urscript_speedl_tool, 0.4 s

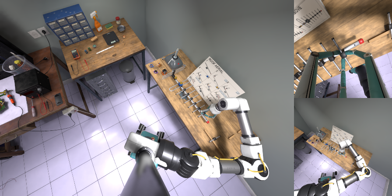R 502 921 213, -1 100 2, -51 1 -86, 19, tips 0 -16 198, 11 7 199, -15 10 199. Base. Camera 1034, -1 93 36, 100 1 0

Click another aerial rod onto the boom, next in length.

speedl(in_tool([-0.003, -0.002, 0.011, -0.01, -0.02, 0.02]), a=5)
rq_move(230)
set_thumb([0.000, 0.000, 0.000])
set_index([0.000, 0.000, 0.000])
set_middle([0.000, 0.000, 0.000])
set_base([0.000, 0.000, 0.000])
